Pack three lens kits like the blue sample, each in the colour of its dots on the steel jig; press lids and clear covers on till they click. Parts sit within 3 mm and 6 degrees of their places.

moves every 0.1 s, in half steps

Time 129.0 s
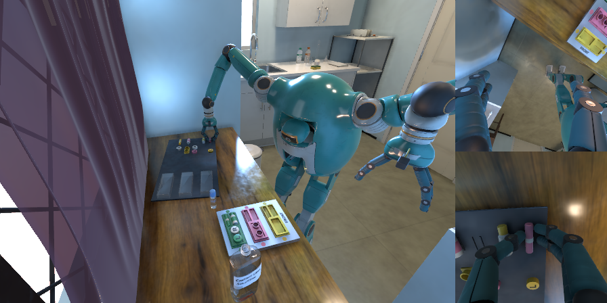C532 R467666561500600501600499508015t500482646i512512647m488516647e502545582 L601598357500600501432499573126t500575645i512426647m488426647e672538382

Ri500495500m500493499
Ri500495500m500493499
Ri500497500
Ri500500499m500493499
Rm500493499
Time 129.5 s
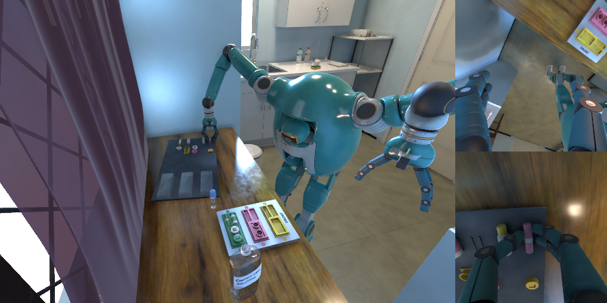C532 R468666561501600501600499508014t500481646i512509647m488515648e502545582 L601598357500600501432499573126t500575645i512426647m488426647e672538382

hold
Rm500492499
Rt500503499i500499500m500496499
Rt500507498i500496499m500493498
Rt500510497i500494498m500491497
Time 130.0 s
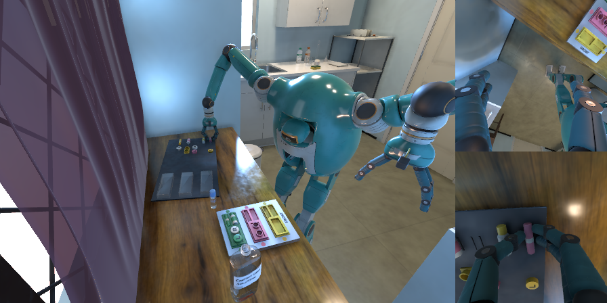C532 R467666561501600501600499508012t500483645i512509647m488515648e502545582 L601598357500600501432499573126t500575645i512426647m488426647e672538382

R494502500i500493497m500490496
R497480500t500508497i500492497m500493497
R498458496i500491497m500495498
R502452480e532484512
R503456457500498500500e522492509
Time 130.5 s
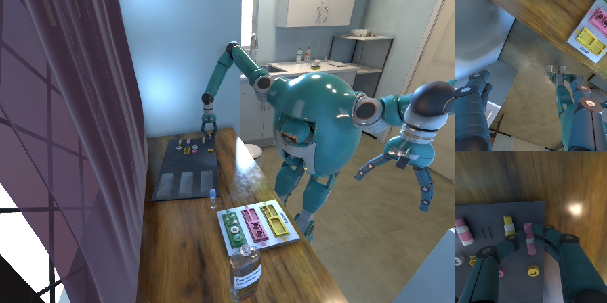C532 R467658558500600501600500508009t500484645i512508647m488511646e506542584 L601598358500600501432499573126t500575645i512426647m488426647e672538382

R505466422e497500500
R508476392499496499500e474512493
R510482378497496500500
R512486377497496500500
R514488376
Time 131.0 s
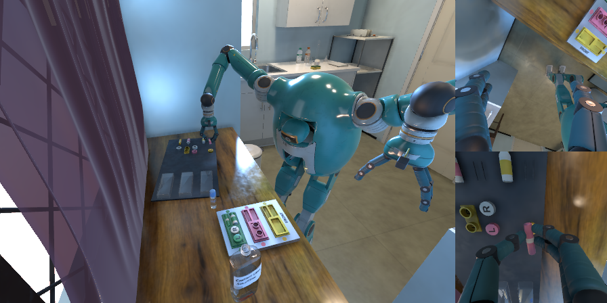C532 R469652527499600500599501511009t500484645i512508647m488511646e499546581 L601598358500600501432499573126t500575645i512426647m488426647e672538382

R517492376496496499500
R518494377
R521494377499498499500
R527496377497496500500
R528498378496496499500
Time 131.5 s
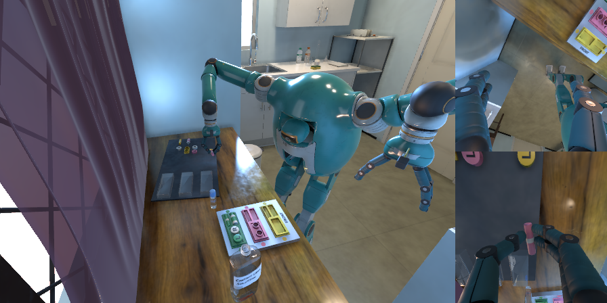C532 R475650493499600497599501514009t500484645i512508647m488511646e478560565 L601598358500600500432499573126t500575645i512426647m488426647e672538382

R530498379496496499500e436546400
R532498379497496500500i500491496m500496499
R537498380497496500500
R541500381
R542502383497498500500
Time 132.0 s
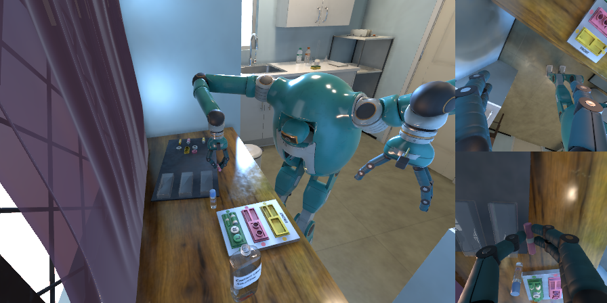C532 R485650459500600495599501517009t500484645i512508647m488511647e464572535 L601598358500600500432500573126t500575645i512426647m488426647e672538382

R545504382497496500500e490528376
R548504385497496500500e501524375
R551504385496496499500e511524379
R554510388496496499500e521526383
R554508388497496500500
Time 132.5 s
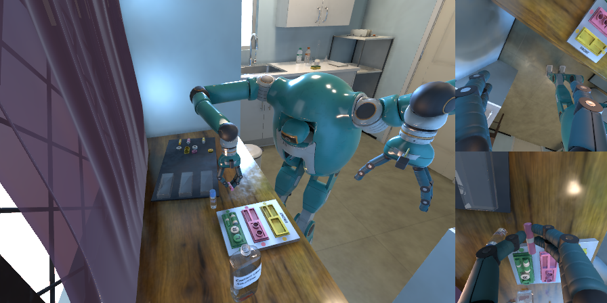C532 R499652427501600492598501520009t500484645i512508647m488511647e465580501 L601598358500600500432500573126t500575645i512426647m488426647e672538382

R557512390497496500500
R557516393496496499500
R551520406
R544522424497498500500
R527524454
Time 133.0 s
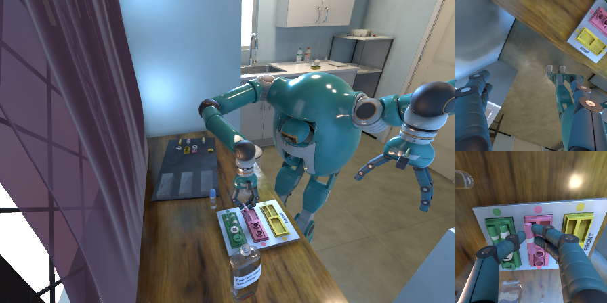C532 R513657402502600491597500523009t500484645i512508647m488511647e477586474 L601598358500600501432499573126t500575645i512426647m488426647e672538382

R510524482497498500500
R501516496
R499508499
Ri500490495m500496499
hold
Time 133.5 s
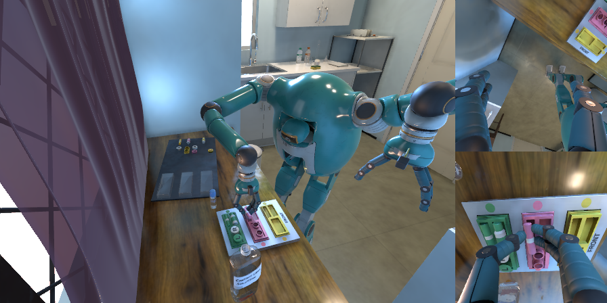C532 R514660401502600491597500524009t500484645i512508646m488511647e479589472 L601598358500600501432499573126t500575645i512426647m488426647e672538382

hold
R501502501
R503504503
R503508503
R501510501
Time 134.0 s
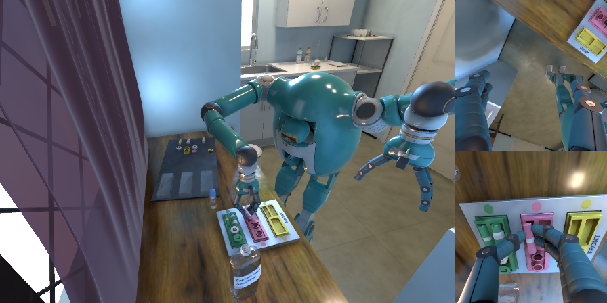C532 R514661401502600490597500524009t500484645i512508646m488511647e479589472 L601598358500600501432499573126t500575645i512426647m488426647e672538382

R500508503
R499504504501500501500
R499504501510502504500
R500504497519502503500i500492497m500497499
R501502499516500503500
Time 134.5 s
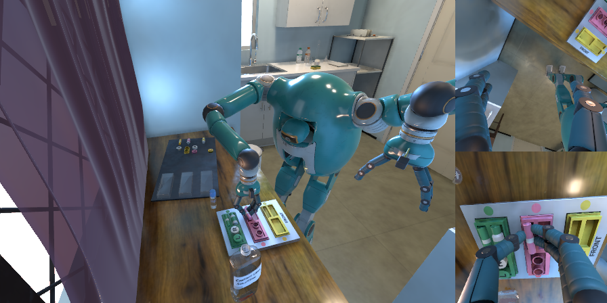C532 R514661401501600499597500523009t500483645i512508646m488511647e482589469 L601598358500600501432499573126t500575645i512426647m488426647e672538382

R500502500
hold
hold
R500504500501500501500t500504499i500495498m500499500
Rt500499500i500499500m500499500
Rt500499500i500502500m500502500
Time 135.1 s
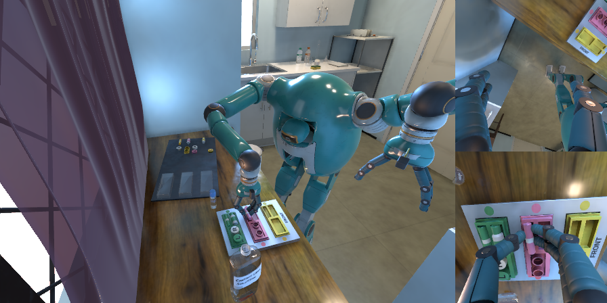C532 R514661401499600501597500523010t500482646i512508646m488511647e483589467 L601598358500600501432499573126t500575645i512426647m488426647e672538382

Rt500498500i500503500m500503500
Rt500498500i500503500m500504501
Rm500503501
Rt500500499i500502500m500504501
Rt500503499i500502500
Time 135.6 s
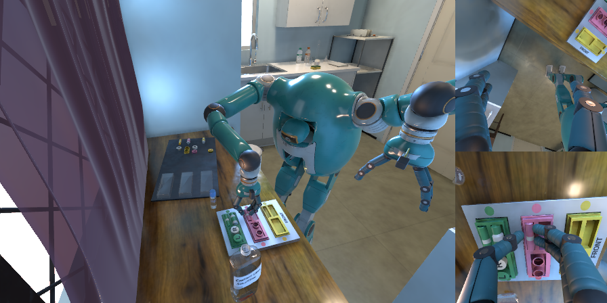C532 R514661401499600501597501523014t500480646i512510646m488512646e483589467 L601598358500600501432499573126t500575645i512426647m488426647e672538382

R500492503i500502500m500505501
R499472504t500502500
R488458519i500504500m500504500
R472458550500502500500m500501500e459466546
R457464579t500495501i500509501m500505500
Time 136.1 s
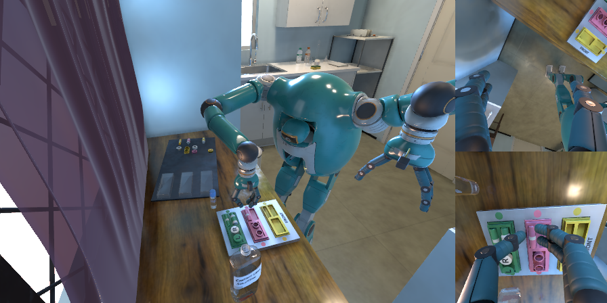C532 R511654406499600500597501523016t500483645i512514646m488517647e478584473 L601598357500600501432499573126t500575645i512426647m488426647e672538382

R447472600501504499500t500495500
R441480608501504499500
R442484611501504499500t500498500
R442486611i500501500
R440490610501502501500
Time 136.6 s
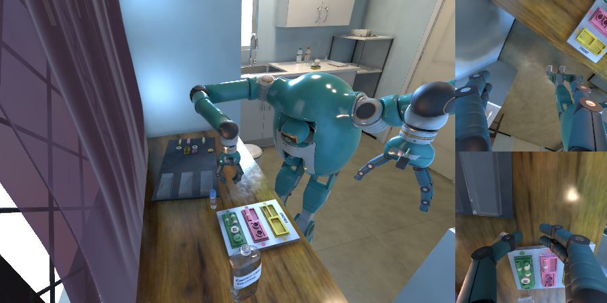C532 R495648436499600500598501520027t500478645i512521647m488521647e464578503 L601598358499600501432499573126t500575645i512426647m488426647e672538382

R440492610501504501500e485470623
R440492610501504499500e496466625
R442492611501504499500e508468624
R442496611e519468621
R440496610501504501500
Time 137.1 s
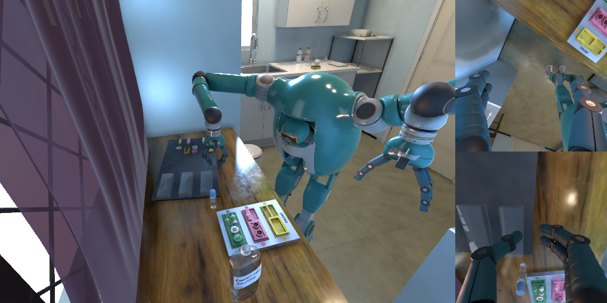C532 R479646466499600500599501517027t500477646i512521647m488521647e464569538 L601598358500600501432499573126t500575645i512426647m488426647e672538382

R440496610
R440498610501504499500
R440498610
R440500610500504500500
R440500610
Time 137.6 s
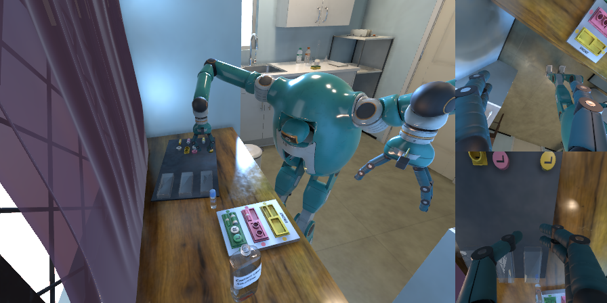C532 R462646497500600501599500513027t500477646i512521647m488521647e478559565 L601598358499600501432499573126t500575645i512426647m488426647e672538382

R442502611501504501500
R442504611
R440506610500504500500
R440506610500504500500
R440508610500504500500e524490518
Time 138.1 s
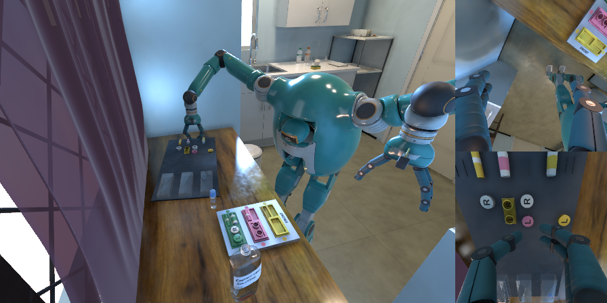C532 R446647528500600501600500510027t500477646i512521647m488521647e490550576 L601598358500600501432499573126t500575645i512426647m488426647e672538382

R441512608e515500513
R447518600501502501500
R454524585501502501500
R470524559
R485524526
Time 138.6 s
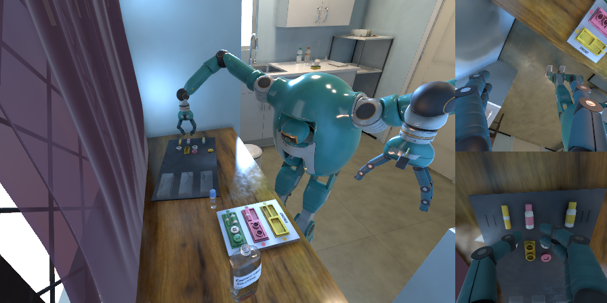C532 R434652553501600500600499508027t500477646i512521647m488521647e491552577 L601598358500600501432499573126t500575645i512426647m488426647e672538382

R498520506
R500514500
R500506500500502500500
hold
hold
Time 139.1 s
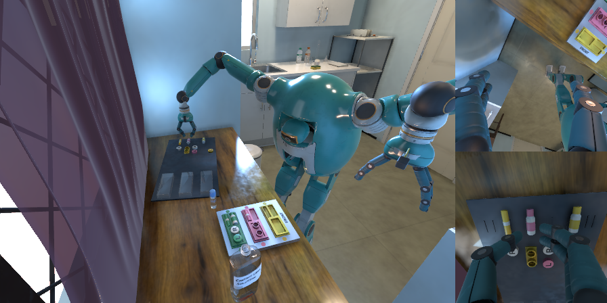C532 R433655554500600500600500507027t500477646i512521647m488521647e490553576 L601598358500600501432499573126t500575645i512426647m488426647e672538382

R500510500
R500520500
R500528500
R500532500
R500534500
